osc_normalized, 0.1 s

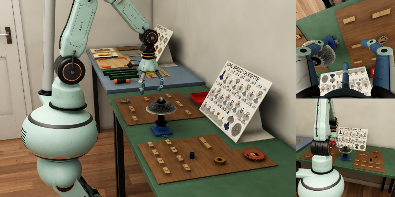R 350 -17 172, -1 0 -100, 83 56 -1, 90, tips 0 -58 147, 45 26 147, -43 25 147. Base. Camera -362 -1550 718, 40 86 -33, 91 -42 -1

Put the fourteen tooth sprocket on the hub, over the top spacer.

[-0.003, 0.110, -0.036, 0.000, 0.002, -0.008, -0.13, 0.000, 0.017, -0.001, 0.000, 0.000, 0.000, 0.000, 0.000, 0.000, 0.000, 0.000, 0.000]
